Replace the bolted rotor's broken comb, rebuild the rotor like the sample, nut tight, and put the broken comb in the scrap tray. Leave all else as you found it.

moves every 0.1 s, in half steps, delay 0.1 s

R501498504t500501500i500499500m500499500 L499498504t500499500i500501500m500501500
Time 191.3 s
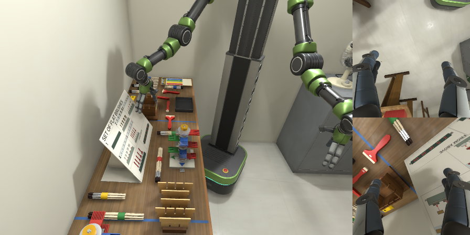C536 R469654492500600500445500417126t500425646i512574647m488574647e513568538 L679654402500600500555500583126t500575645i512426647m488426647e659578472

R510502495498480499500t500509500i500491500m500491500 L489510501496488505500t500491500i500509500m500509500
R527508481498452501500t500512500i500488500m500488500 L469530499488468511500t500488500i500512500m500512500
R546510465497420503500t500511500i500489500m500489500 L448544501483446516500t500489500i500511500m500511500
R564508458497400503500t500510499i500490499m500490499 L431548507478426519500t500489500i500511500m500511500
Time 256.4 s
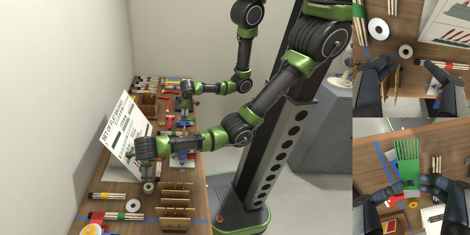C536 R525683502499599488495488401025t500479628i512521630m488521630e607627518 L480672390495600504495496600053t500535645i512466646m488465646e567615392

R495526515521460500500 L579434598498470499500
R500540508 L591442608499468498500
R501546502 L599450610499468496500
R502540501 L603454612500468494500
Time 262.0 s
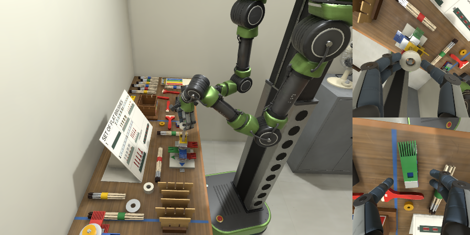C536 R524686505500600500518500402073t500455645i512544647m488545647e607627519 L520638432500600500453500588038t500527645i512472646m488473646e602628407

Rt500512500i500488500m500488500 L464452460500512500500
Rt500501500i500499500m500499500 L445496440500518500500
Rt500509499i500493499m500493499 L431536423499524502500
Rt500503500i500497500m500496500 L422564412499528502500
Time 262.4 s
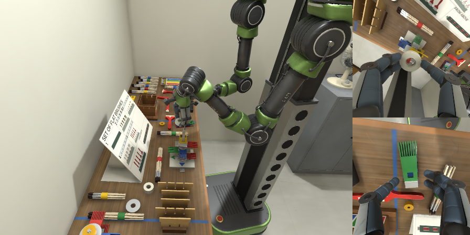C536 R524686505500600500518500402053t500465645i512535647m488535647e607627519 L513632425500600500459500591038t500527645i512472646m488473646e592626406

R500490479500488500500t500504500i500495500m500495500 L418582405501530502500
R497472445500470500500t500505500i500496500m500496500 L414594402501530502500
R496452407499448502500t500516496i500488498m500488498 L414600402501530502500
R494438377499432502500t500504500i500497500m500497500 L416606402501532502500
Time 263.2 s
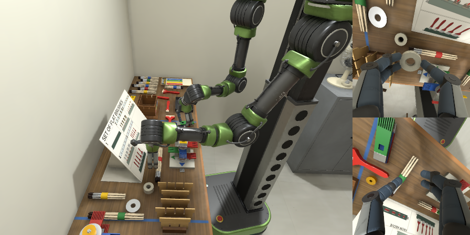C536 R522672476500600501567501426040t500472645i512528647m488528647e599628520 L485665393499600502495498600038t500527645i512472646m488473646e571618395

R495422340498412499500 L483608453496524499500
R495426346498414499500 L493588475
R494434357498420499500 L500566492498506501500
R496446372498428499500 L502548499
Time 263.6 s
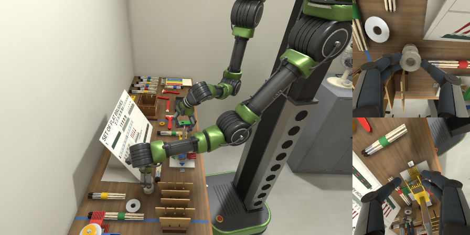C536 R521660449500600501595500469042t500470645i512529647m488529647e589628510 L481683385501600501507499600038t500527645i512472646m488473646e562611390

R498474401498444499500 L502536501
R500510444 L501526502
R500534477 L501516502t500493499i500507499m500506499
R501542496 L501508502t500500501i500501500m500501500
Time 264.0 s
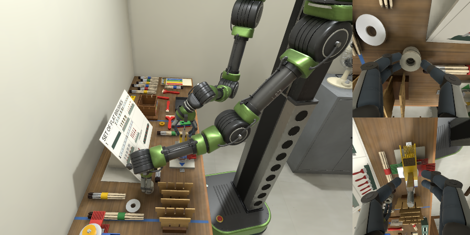C536 R520657433500600501600500498042t500470645i512529647m488529647e583627501 L481689385500600500508500600038t500527645i512472646m488473646e560610390

R501536502 Lt500501500i500499500m500499500
R501528502 Lt500502500i500497500m500497500
R501518502 Lt500503499i500496500m500496500
R501510502 Lt500505500i500494500m500494500
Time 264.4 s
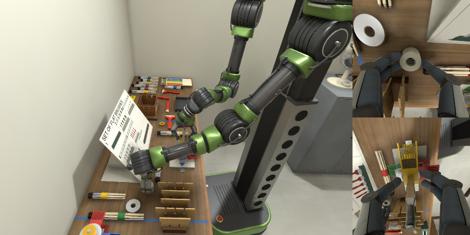C536 R520663433501600500600499498042t500470645i512529647m488529647e584628502 L481690385500600500508500600043t500530645i512470647m488471646e559610390

R501504502t500508500i500492500m500491500 Lt500505500
Rt500512500i500488500m500488500 Li500497500
Ri500488500m500489500
Rt500507498i500494498m500494498
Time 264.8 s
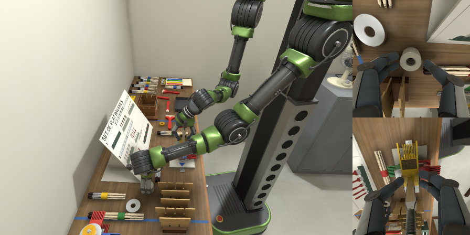C536 R520664433500600500600500498026t500478645i512521647m488521647e585628503 L481690385500600500508500600052t500535645i512466647m488466646e559610390

Rt500511496i500491497m500490497
Rt500511496i500491497m500490497
Rt500512496
R502498501i500490497m500490497
R502496501t500513495m500489496
Rt500514495i500489496m500488496
R502494501t500515494i500488496
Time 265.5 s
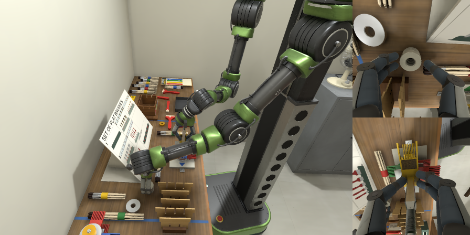C536 R520663433501600500600499498019t500482645i512518646m488518646e584628502 L481690385500600500508500600053t500535645i512466647m488465646e559610390

Rt500516494m500487496
R502492501i500487495m500486495
Rt500517493i500486495
R501494502t500518492m500485494
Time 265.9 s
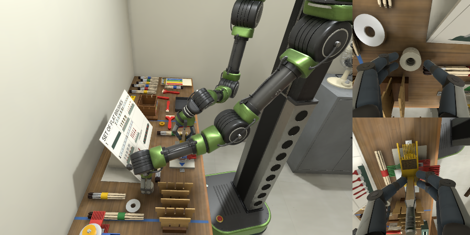C536 R520663433500600500600500498019t500482645i512518646m488518647e584628502 L481690385500600500508500600053t500535645i512466647m488465646e559610390

Ri500485494m500484494
R501496502
Rm500485494
Rt500518493i500485495
hold
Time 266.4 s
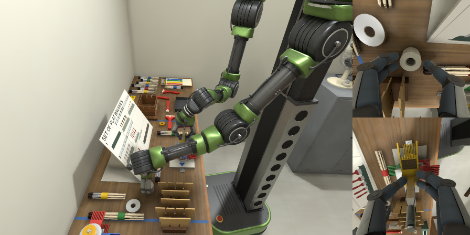C536 R520662433500600500600500498019t500482645i512518646m488518647e584628502 L481690385500600500508500600053t500535645i512466647m488465646e559610390

R502498501
hold
Rt500516493i500486495m500486495
Ri500487495
Rt500515494m500487495 L503498503
R503498503
hold
L501498502
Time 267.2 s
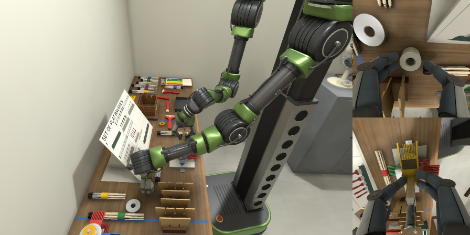C536 R520662433500600500600500498019t500482645i512518647m488518647e584628502 L481690385500600500508500600053t500535645i512466647m488465646e560610390

R501498502
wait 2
R502486501
R502472501
R502448501
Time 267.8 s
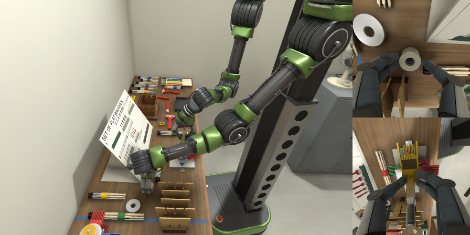C536 R520661433500600500600500498019t500482645i512518647m488518647e584628502 L481690385500600500508500600053t500535645i512466647m488465646e560610390

R502430501
R502408501
R501394502 L502496501
R501384502 L502490501
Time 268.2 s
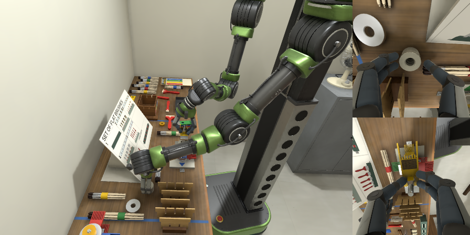C536 R520649433500600500600500498019t500482645i512518647m488518647e583627500 L481690385500600500508500600053t500535645i512466647m488465646e560610390

R503384505 L502484501
R509400519500508500500 L503472503
R514426537499518502500 L503458503
R524466559499530502500 L501428504499498504500
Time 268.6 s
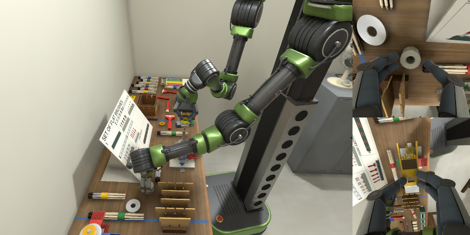C536 R521631434500600500600500496019t500482645i512518647m488518647e578625493 L481687385500600500508500600053t500535645i512466647m488465646e560610390

R529504573499538502500 L502400507497494510500
R533544579500544500500 L519384512496490513500
R534572577500546500500 L545382515496484513500
R531596565500546500500 L572392519496478513500
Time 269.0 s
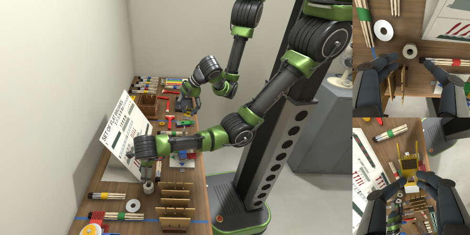C536 R525632446499600499597500474019t500482645i512518647m488518647e581627498 L482671386495600499504502600053t500535645i512466647m488465646e566614392

R528608552501544498500 L590404520496476513500
R524610538501540498500 L596418520497474512500
R519600528501534498500 L591432518497476510500
R513568519502522501500 L563456512498484506500
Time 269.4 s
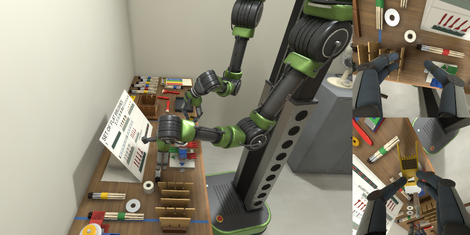C536 R530652455500600499586500448019t500482645i512518647m488518647e591628512 L498654389486599494488504599053t500535645i512466647m488465646e587624397

R505534510
hold
hold
hold
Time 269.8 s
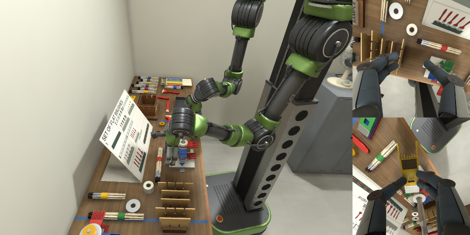C536 R531657456500600500583500444019t500482645i512518647m488518647e592628514 L502651390485599494485504599053t500535645i512466647m488465646e590625398

hold
R504498501 B500498499
B500490496
B500480493
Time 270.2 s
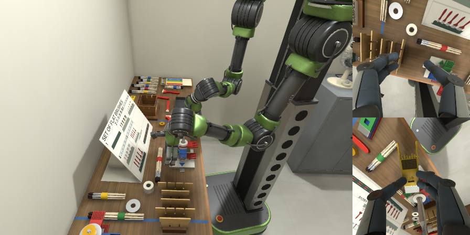C536 R530657457500600500583500444019t500482645i512518647m488518647e592628514 L501651391486599494485504599053t500535645i512466647m488465646e590625399

B501469489
L499496512498500501500 B501459485
B500450481
B500444479
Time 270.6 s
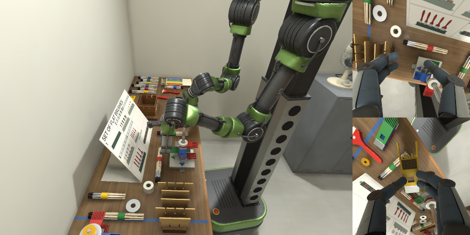C536 R527657474500600500581500441019t500482645i512518647m488518647e591628527 L496651409485599494489504599053t500535645i512466647m488465646e586625412

B500439477
B500436476
B500434475
B500434475
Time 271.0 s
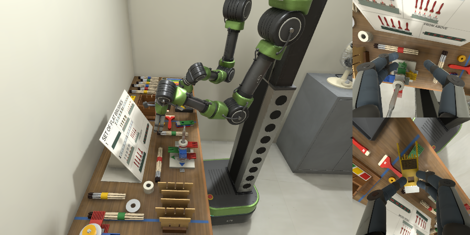C536 R523657507500600500577500436019t500482645i512518647m488518647e591628554 L487651445484599495495504600053t500535645i512466647m488465646e578625440

B500435476
B501438477
B501444479
B500451481
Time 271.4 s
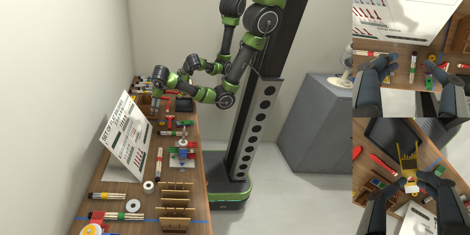C536 R521657542500600500572500430019t500482645i512518647m488518647e592628584 L481651483484599496503505600053t500535645i512466647m488465646e571625471

B500459484
B500468488
B500478492
B500489496
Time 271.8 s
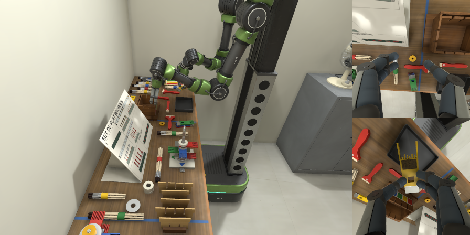C536 R521657563500600500569500427019t500482645i512518647m488518647e594628603 L479651505484599496507505600053t500535645i512466647m488465646e567625491

hold
hold
R509546490 B500500500
R518594489
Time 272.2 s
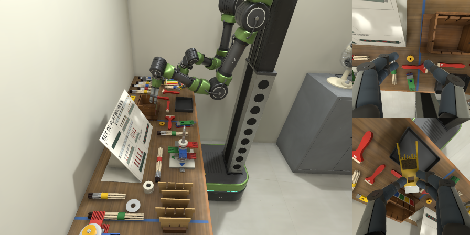C536 R521657564500600500569500427019t500482645i512518647m488518647e594628606 L478651506484599497507504600053t500535645i512466647m488465646e567625494

R527632487500502500500
R529634488
R522596490
hold
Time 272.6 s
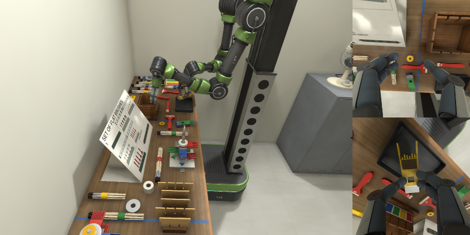C536 R525678562500600501568501427019t500482645i512518647m488518647e597628609 L478651507484599497507505600053t500535645i512466647m488465646e567625494

R505514497
hold
hold
hold
